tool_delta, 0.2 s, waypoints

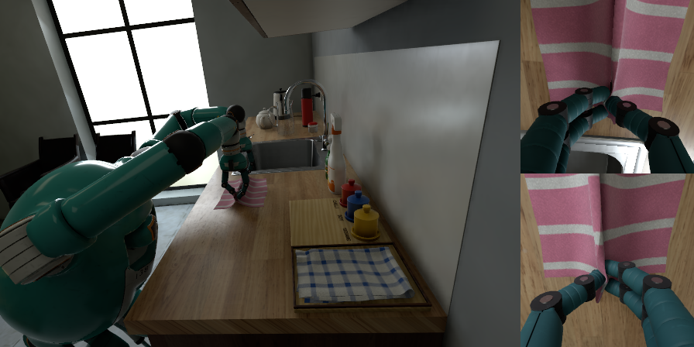R -120 407 870, 1 100 0, 100 -1 -7, 0, tips 0 -10 146, 12 2 147, -12 3 147. L -108 405 1067, 2 100 0, -100 2 5, 0, tips 0 7 146, 12 -6 147, -12 -6 147. Base. Camera 456, -4 37 93, 99 11 0

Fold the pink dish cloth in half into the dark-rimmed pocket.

R495507463495500496500t500511495i500491496m500491496 L508500464510500496501t500488495i500510496m500509496
